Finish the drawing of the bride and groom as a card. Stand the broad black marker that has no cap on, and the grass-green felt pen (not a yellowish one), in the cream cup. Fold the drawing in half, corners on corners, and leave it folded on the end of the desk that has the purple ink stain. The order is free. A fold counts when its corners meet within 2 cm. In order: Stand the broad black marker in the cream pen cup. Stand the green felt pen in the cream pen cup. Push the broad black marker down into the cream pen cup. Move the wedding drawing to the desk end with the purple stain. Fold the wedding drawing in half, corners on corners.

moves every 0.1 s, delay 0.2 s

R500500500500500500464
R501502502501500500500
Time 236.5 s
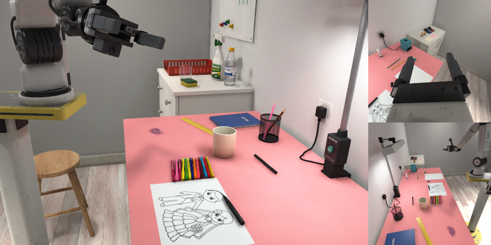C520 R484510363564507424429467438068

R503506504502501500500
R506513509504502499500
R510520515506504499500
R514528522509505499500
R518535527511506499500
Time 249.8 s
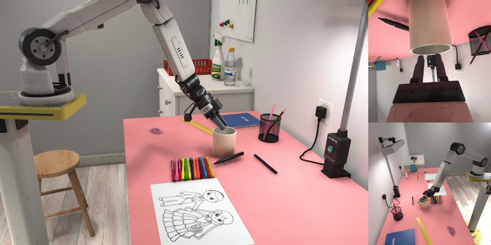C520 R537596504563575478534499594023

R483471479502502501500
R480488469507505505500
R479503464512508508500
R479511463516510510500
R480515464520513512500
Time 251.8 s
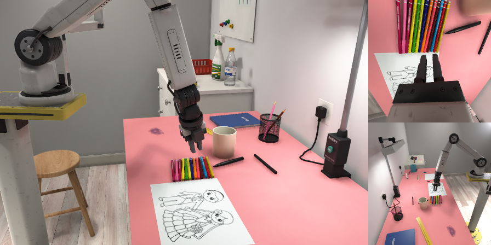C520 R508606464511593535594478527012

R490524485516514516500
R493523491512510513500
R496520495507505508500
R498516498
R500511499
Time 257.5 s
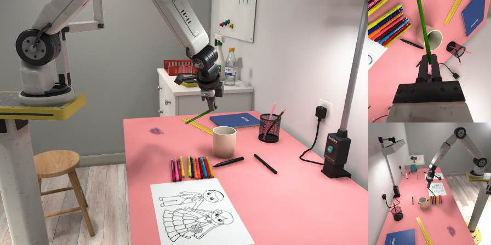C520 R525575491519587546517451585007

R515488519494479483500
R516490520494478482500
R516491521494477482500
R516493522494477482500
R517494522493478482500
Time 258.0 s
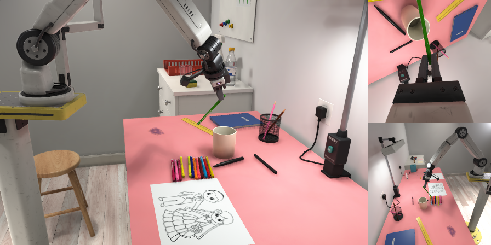C520 R532570500527585545475461588007

R517496522493478482500
R517498522493478482500
R515499520494480483500
R513500517495484486500
R509500512497489490500
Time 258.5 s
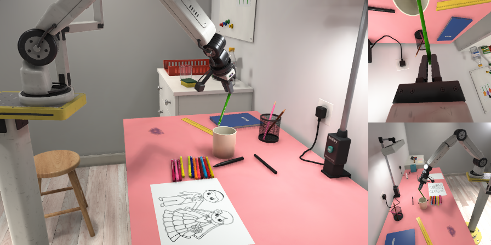C520 R542568512536581547430490570007

R505500508498493494500
R502500503499496497500
R501500501
hold
hold
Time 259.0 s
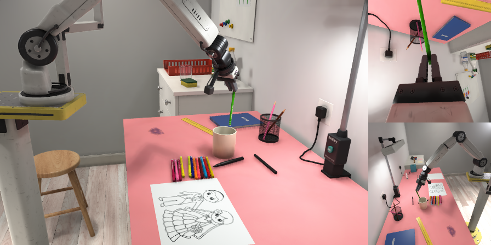C520 R545568516538578549421500561007

hold
R496501498
R492504496499501500500
R492515494
R494528493
R495537491
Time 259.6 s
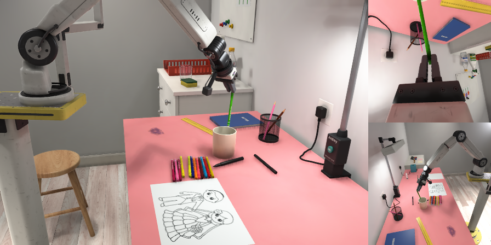C520 R542571515539579548422501562007

R496538490
R496533491
R496527493
R497521495
R498516496
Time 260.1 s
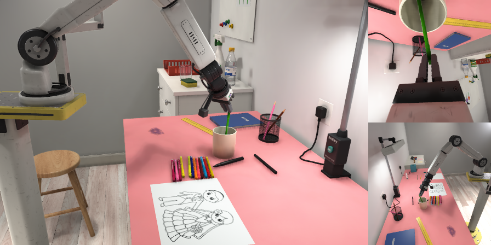C520 R540588510538579548422501562007

R499512497
R499509498
R499505499
hold
R500500500
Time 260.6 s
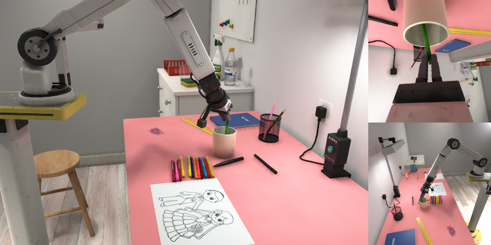C520 R539594509539579548422501562007

hold
hold
R500500500500500500516
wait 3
R500497500
R499492499
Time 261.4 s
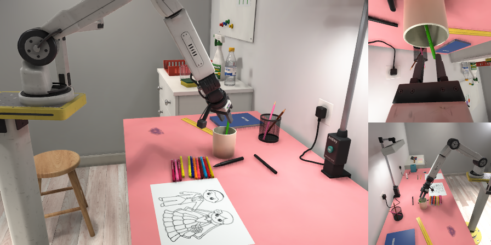C520 R539594509539579548422501562023

R498483497501501501500
R496472494502503502500
R495468492504508505509
R495472491507516509500
R496480491511523513500
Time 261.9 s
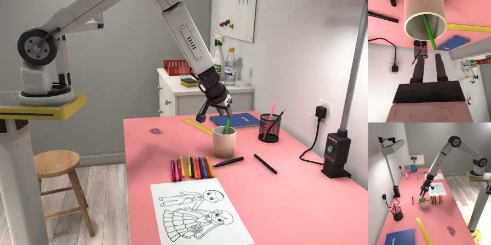C520 R538585507539579548424498565023

R497488491512526514500
R498494492512527515500
R498495492513527515500
R498496492513527515500
R498496493513527514500
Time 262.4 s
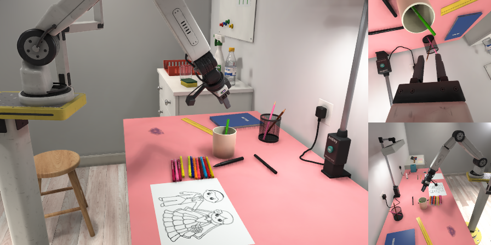C520 R536578503541578547456471585030

R498497493513527514500
R498499492513527514500
R498501491513527514500
R498502492513527514500
R498502493512526513500
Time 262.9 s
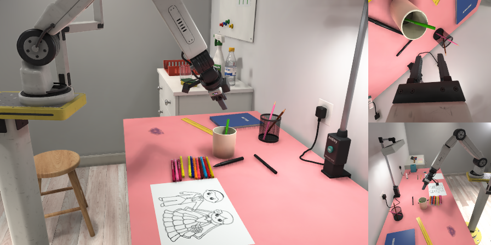C520 R535576499544578545516444581032

R498503493511524512500
R498504494510521510500
R499504495509517509500
R499505495508517508500
R499506494509519509500
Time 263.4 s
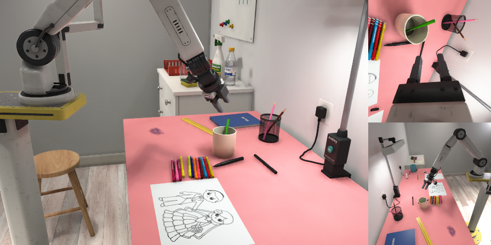C520 R534578495546578542558437552032

R498508493511523511500
R498510492513526512500
R497512492513527512500
R497513491513527512500
R498515491514527512500
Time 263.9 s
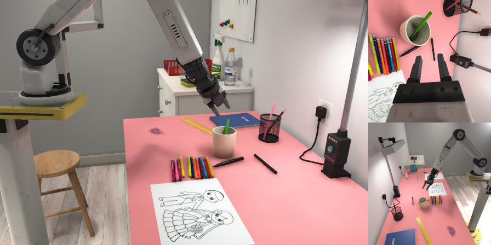C520 R533582492548579539582444510032

R498516492514528511500
R497518492513528511500
R497519492513527511500
R498520491513527511500
R498520491513528511500
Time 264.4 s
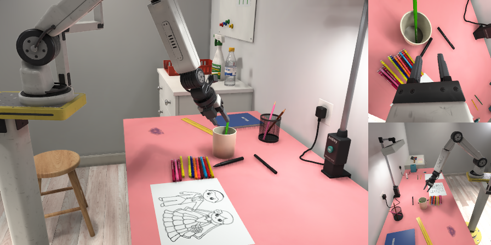C520 R531590487550580534583467455032

R499522493512526510500
R500525495510521508500
R502526497508516506500
R503526499505511504500
R504526501503507502500
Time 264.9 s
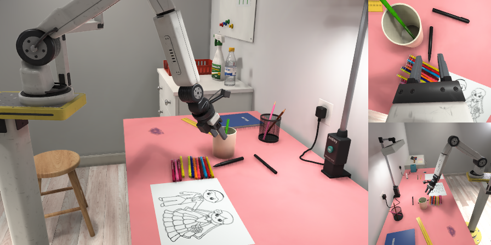C520 R531602483550581529558493419032

R504527503502503501500
R504524503501502501500
R504519502
R503514502500501500500
R502510501
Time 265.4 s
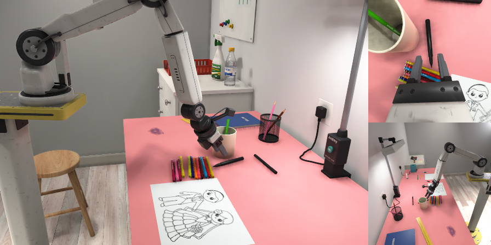C520 R533616484550582528549499413032

R501506501
hold
R500501500
hold
hold
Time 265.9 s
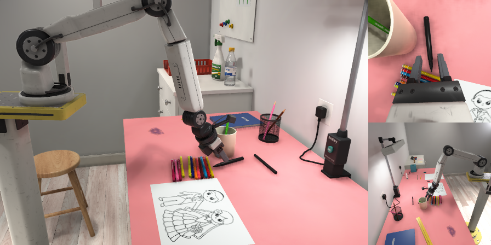C520 R533619485551582527549499413032

hold
R502503501501500501500
R503507501
R502509500
R501509500
R501508500
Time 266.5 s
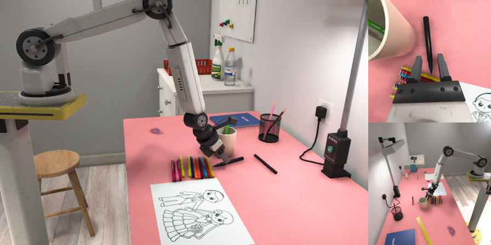C520 R534622485550582528549500413032

R501507500
R500504500
hold
hold
R500500500500500500468
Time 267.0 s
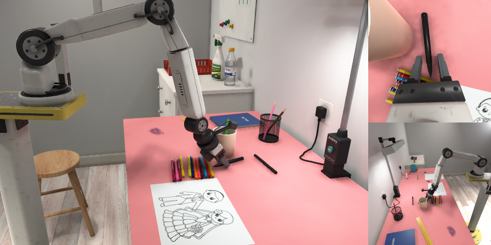C520 R534625485550582528549500413032

hold
hold
hold
R500499500
R500495500
R500490500
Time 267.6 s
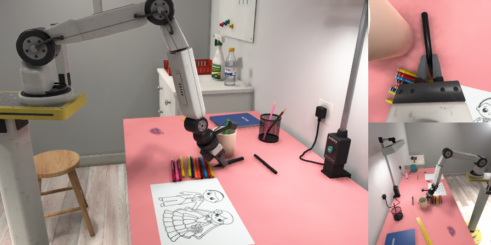C520 R534625485550582528549500413011

R500481500
R500474500
R501470500
R500471500
R500478500
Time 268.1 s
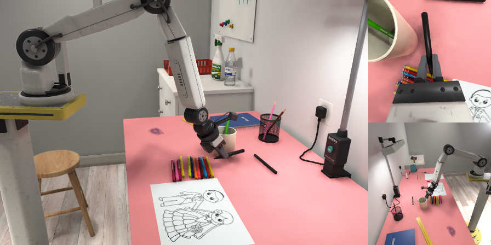C520 R535614485550582528549500413011

R500486500
hold
R500498500
hold
hold
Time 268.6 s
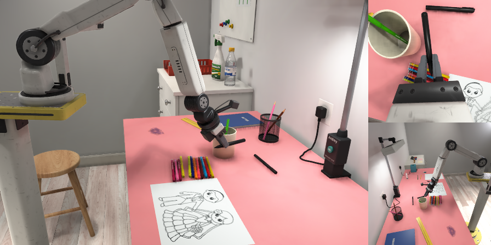C520 R534607485550582528549500413011

R500495501500498499500
R501489502499496498500
R502481502496492496500
R502473503494488494500
R502467505492482491500
R503465506490477489500
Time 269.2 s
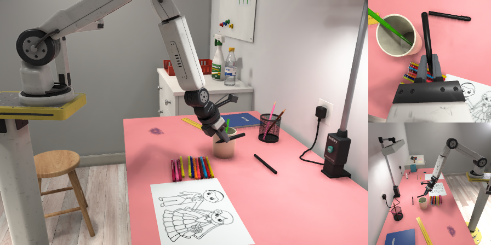C520 R535600486551581530558493419011

R503468507488474487500
R503472506487474486500
R503477507487473485500
R503481507487473484500
R503484507487473484500
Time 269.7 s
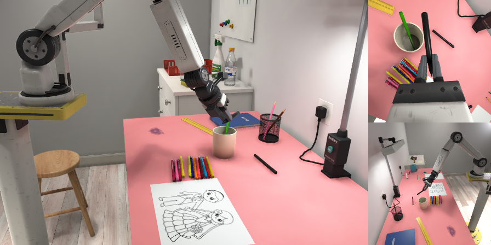C520 R537584489554576536582462457011

R503486506487474485500
R503489506488476486500
R503492506489478487500
R502494505491481489500
R502495504492484491500
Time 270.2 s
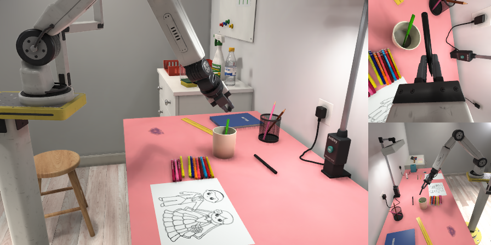C520 R538577492555571545577436506011

R502495504491482489500
R502495505490479487500
R502496506488476485500
R502496507487474484500
R503496508487474483500
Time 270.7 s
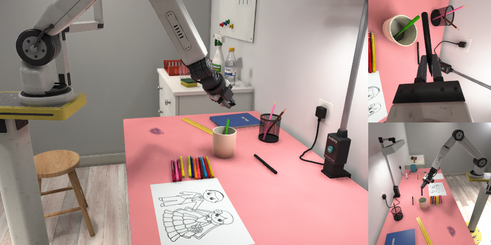C520 R539575495552568552552427544011

R503497508488474483500
R503498508488474483500
R502499508487474483500
R502500508487475483500
R503500508488474483500
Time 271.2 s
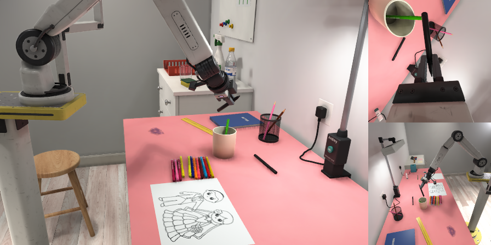C520 R541573499546566559501433574011

R503501508488474482500
R503502508488475482500
R503502509489475482500
R503503508489474482500
R503504508488474482500
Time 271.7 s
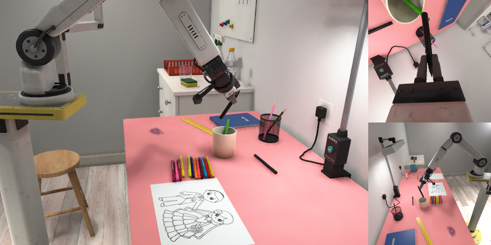C520 R542574503538567564447459574011

R504504509489475482500
R503505508490478483500
R502505506492482486500
R502503504494487490500
R501502503497492494500
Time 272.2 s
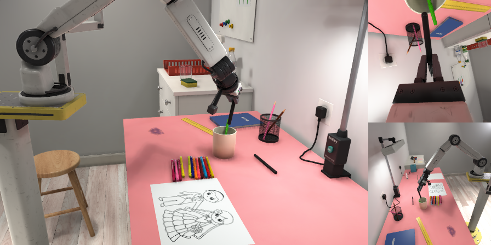C520 R544576507531569565413494548011

R501501502499496498500
hold
R500500500500500500500
hold
hold
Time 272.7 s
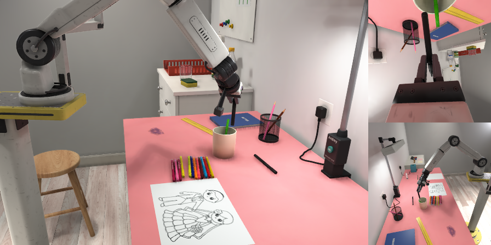C520 R545577508530569566409500541011

R498500499502500502500
R495501499504500505500
R490505499507501508500
R488509499510501510500
R488520498508500507500
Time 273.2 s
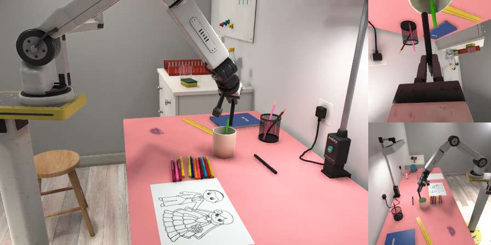C520 R542577508526567570409492542011

R491529499503500503500
R492534500
R493534500
R494531499
R495526499
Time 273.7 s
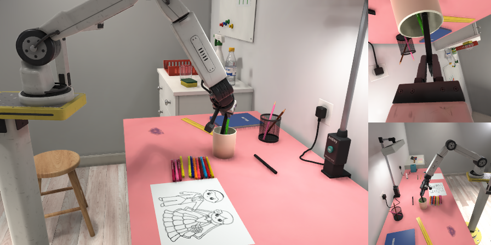C520 R538590508522564574410483541011

R497520500
R497515500
R498511500
R498509500
R499506500
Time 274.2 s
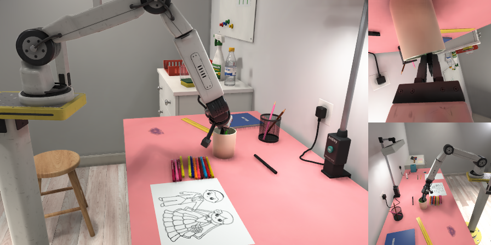C520 R536602508522564574410483541011

hold
hold
hold
R500500500500500500510
R500500500500500500509
hold
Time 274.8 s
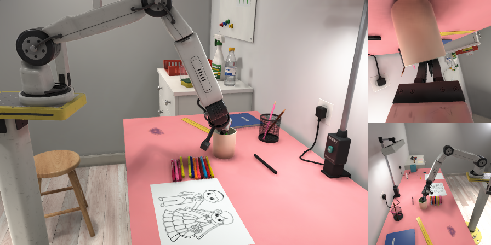C520 R535604508522564574410483541020

hold
R500497499
R501492499
R502483497
R503472496
